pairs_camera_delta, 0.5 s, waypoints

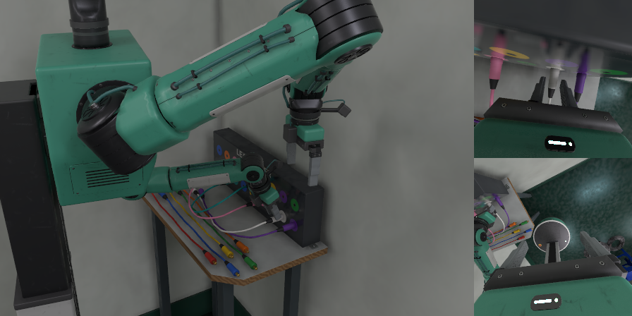R 152 26 1169, 0 91 42, 31 40 -86, 110. L 121 181 1635, 36 73 58, 52 36 -78, 30. Base. Camera 1738, 0 -91 -42

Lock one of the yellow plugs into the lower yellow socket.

R: position x=-1 y=+0 z=+0 | L: position x=-58 y=-50 z=-67 rotation rx=+0.2 ry=+25.5 rz=+11.7 | base forward=+0 left=+0 turn_left=+0.0
